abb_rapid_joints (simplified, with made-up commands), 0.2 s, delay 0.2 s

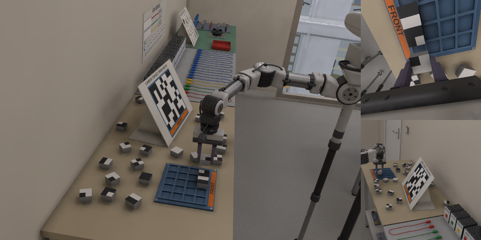R joints 15 94 -98 68 97 -85 -27, 841 201 80, -1 0 -100, 98 -19 -1, 40. Torso joints 683. Base. Camera 1043 1294 818, -7 -88 -47, -100 4 7
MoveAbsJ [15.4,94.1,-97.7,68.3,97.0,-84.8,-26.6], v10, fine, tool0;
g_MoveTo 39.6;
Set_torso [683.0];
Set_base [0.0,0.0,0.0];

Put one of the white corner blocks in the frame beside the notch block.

MoveAbsJ [14.3,93.5,-97.9,67.7,96.5,-83.9,-26.8], v30, fine, tool0;
g_MoveTo 29.6;
Set_torso [684.0];
